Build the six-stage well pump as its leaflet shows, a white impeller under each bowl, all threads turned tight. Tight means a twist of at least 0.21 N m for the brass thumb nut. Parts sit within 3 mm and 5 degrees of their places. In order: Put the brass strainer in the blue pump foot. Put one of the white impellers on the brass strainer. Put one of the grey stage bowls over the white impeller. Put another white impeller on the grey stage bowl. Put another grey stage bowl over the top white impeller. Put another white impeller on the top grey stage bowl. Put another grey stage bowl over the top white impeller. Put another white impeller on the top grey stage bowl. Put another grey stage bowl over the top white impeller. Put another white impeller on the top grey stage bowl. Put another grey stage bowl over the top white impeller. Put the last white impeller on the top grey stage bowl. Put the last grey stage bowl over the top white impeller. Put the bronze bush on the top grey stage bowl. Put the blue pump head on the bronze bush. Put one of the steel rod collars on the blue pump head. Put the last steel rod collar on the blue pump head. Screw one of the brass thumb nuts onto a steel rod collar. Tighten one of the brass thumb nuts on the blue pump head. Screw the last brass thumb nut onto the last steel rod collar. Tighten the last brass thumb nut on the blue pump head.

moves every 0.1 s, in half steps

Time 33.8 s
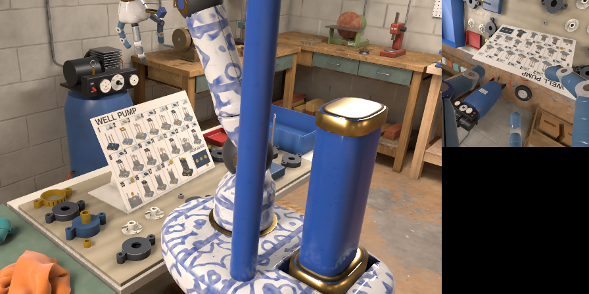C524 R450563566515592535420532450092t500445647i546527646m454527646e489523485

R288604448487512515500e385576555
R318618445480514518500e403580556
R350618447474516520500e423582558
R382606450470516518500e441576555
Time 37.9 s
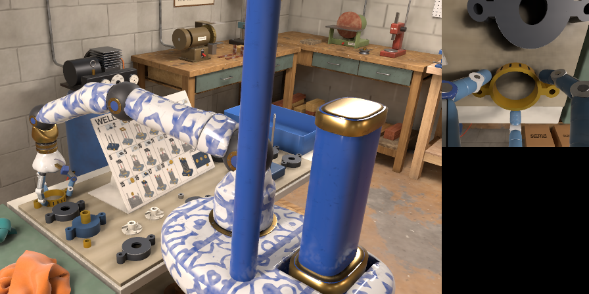C524 R381676549500600500405500468072t500456647i538522647m462522647e448586512

Rt500502499i496498499m504497499
Rt500506499i490494498m511494498
R500496500t500511497i484490495m517490495
R502482498i484491496
R504460498m516491496
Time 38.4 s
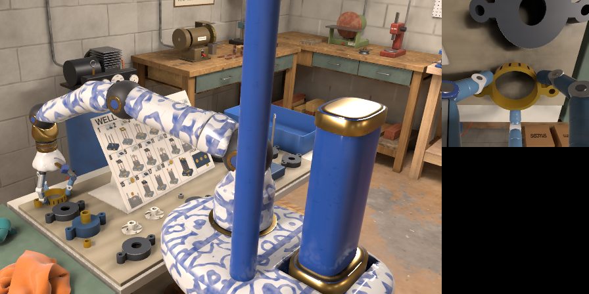C524 R381674548500600500405500468068t500458646i536520646m464521646e449585512

R508428495t500511498
R510402495
R513382493
R515374493
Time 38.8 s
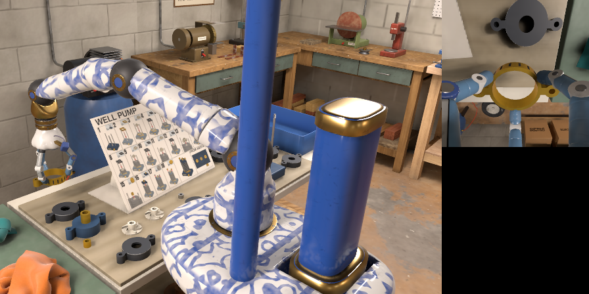C524 R383653547500600500405500468068t500458646i536520646m464521646e452571510

R515370493
R515368491
R515368491
R515370493
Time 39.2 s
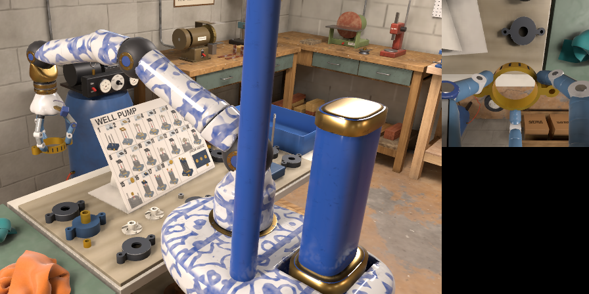C524 R386630546500600500405500468068t500458646i536520646m464521646e457558508

R516370495
R524374498498504498500
R546388508498510500500
R571414520500518500500
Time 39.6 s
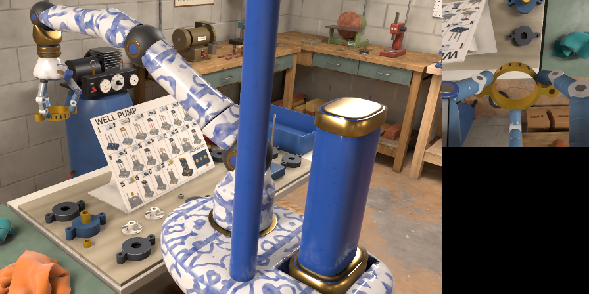C524 R393603546499600500404499472068t500458646i536520646m464521646e462551506

R597446534500526498500
R611476543500530498500
R616496550498532500500
R620504552498534500500
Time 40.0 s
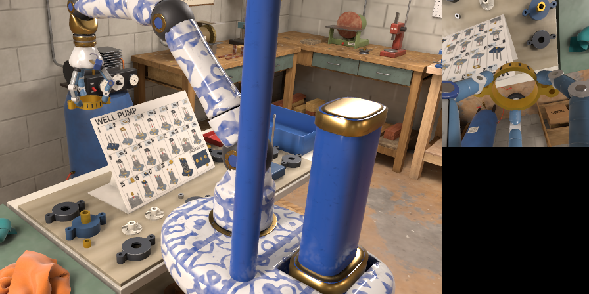C524 R412599554499600500400499490068t500458646i536520646m464521646e478536505

R620506550500534498500
R618506550500534498500
R616506550500534498500i484493496m515491496
R618506550500534498500e541480495
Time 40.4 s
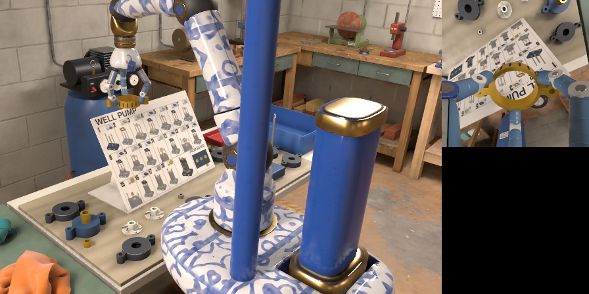C524 R440601566500600500402500518068t500458646i536520646m463521646e490528504

R618508550500534498500e534484497
R618508550500534500500
R618506552500532498500
R618506552500534498500
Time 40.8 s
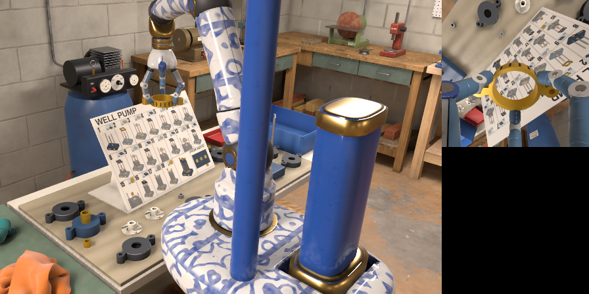C524 R465602577500600500409500541068t500458646i536521646m463521646e498525504

R616508550500534498500
R618508550500534500500
R618506550500534500500
R616506550500534498500
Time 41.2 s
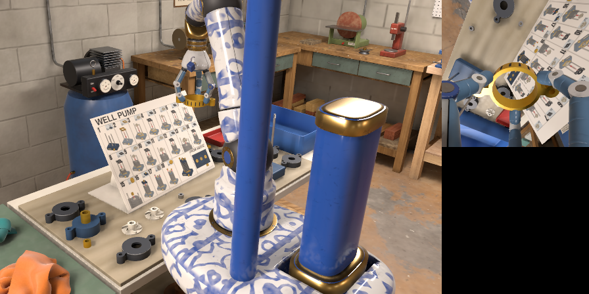C524 R489604588499600499422500563068t500458646i536521646m463521646e504526509

R616508550500534498500
R616508550500532498500
R618508550502534498500
R616508550502534498500
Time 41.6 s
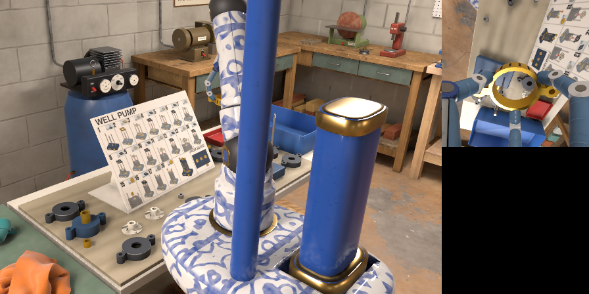C524 R514607599500600500439500580068t500458646i536521646m463521646e509530518

R616508550502534500500
R616508550500532500500
R607506545500530498500
R591506538502526498500
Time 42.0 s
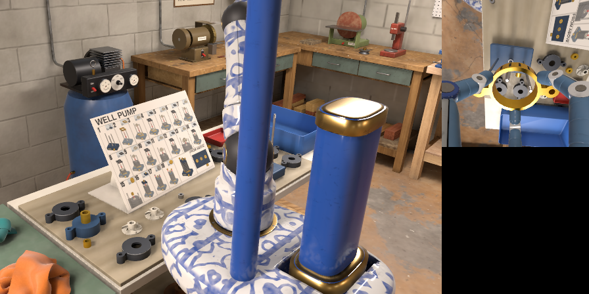C524 R534608608500600499457501590068t500458646i536521646m463521646e516538529

R568504528502520498500
R548502520502514500500
R523500512
R508498505
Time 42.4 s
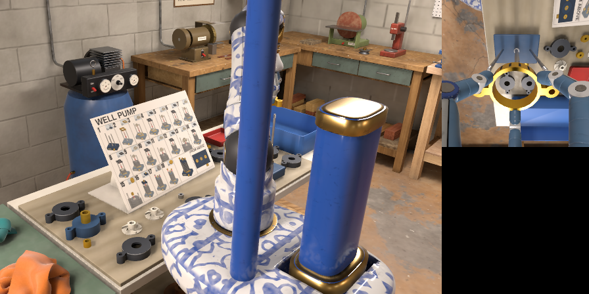C524 R545609613499600500467500594068t500458646i536521646m463521646e522543535

R500498500500500498500
hold
hold
R498500498
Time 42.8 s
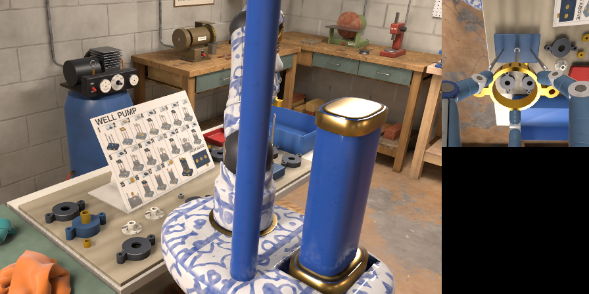C524 R545609613500600500467500594068t500458646i536521646m463521646e522543535

R496504496
R494506496
R494506498
R496506498500502500500
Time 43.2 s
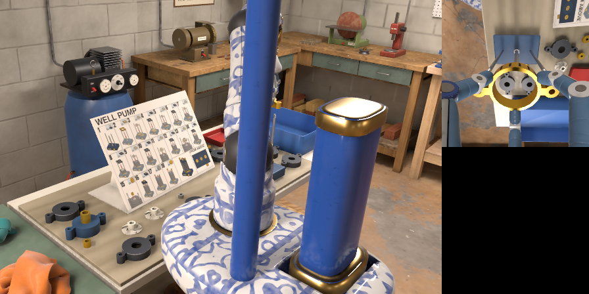C524 R544611612500600500467500594068t500458646i536521646m463521646e521543534

R496508496
R496508496
R496506496
R494506496
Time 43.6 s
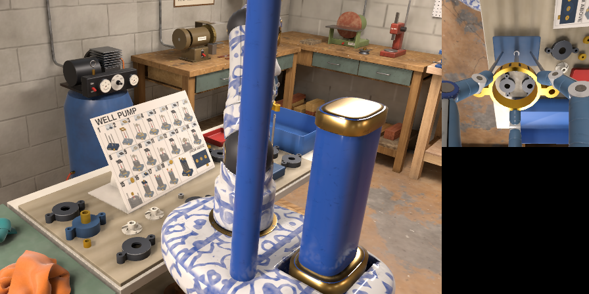C524 R543613611500600500468500595068t500458646i536521646m463521646e520542534

R494508498
R494508498
R496508498
R498508498
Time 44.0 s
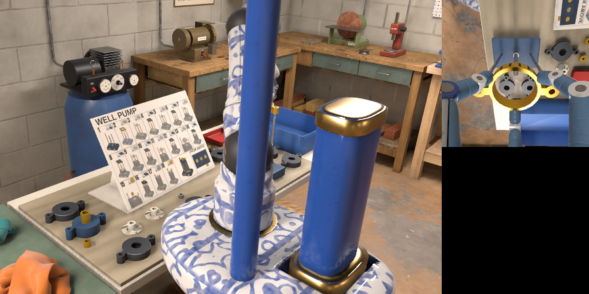C524 R542615611500600500468500595068t500458646i536521646m463521646e519542534

R498508498i485492496m516492496
R498508498
R500508500
R500508500
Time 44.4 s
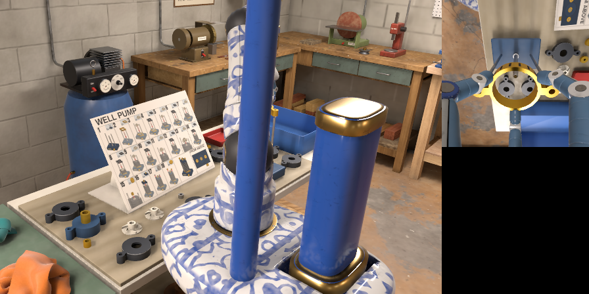C524 R542617611500600500468500595068t500458646i536520646m463521646e519542534

hold
hold
hold
hold
R502516500
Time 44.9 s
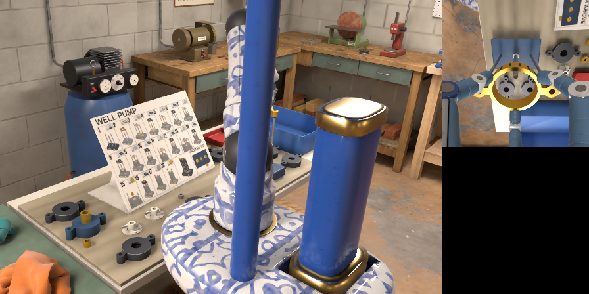C524 R542617611500600500468500595068t500458646i536520646m463521646e519542534

R500536498
R500562500
R500578500
R502588498
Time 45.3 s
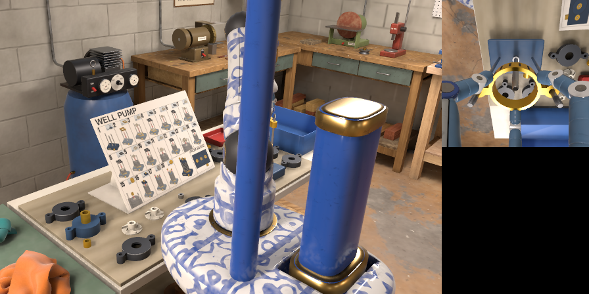C524 R542629611500600499468501595068t500458646i536520646m463521646e519545536

R500588498
R500584498e494528522
R500572500e494528522
R500552500e497520516
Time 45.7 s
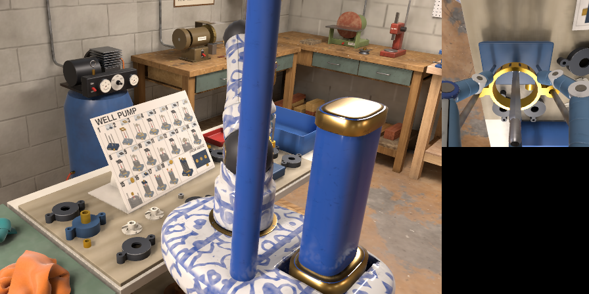C524 R542647611500600499468501595068t500458646i536520646m464521646e518551541

R500532498t500508499i488494498m512493498e499512508
R500516498t500503499i496498499m504498499
Rt500499500i501500500m499500500
R500496500i501500500m499501500
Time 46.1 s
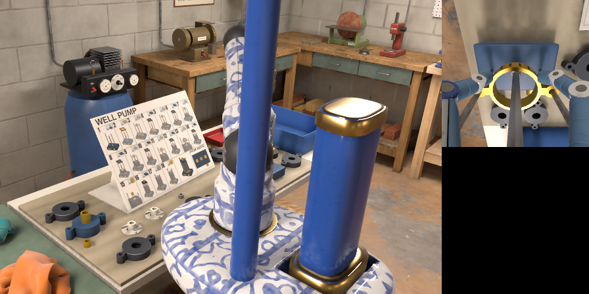C524 R542652611500600500468500595070t500457646i537521646m462522646e518553542

R500492500t500498500i501501500m499501500
R500492500t500497500i503502500m498501500
Rt500493500i506504500m495503500
Rm495503500
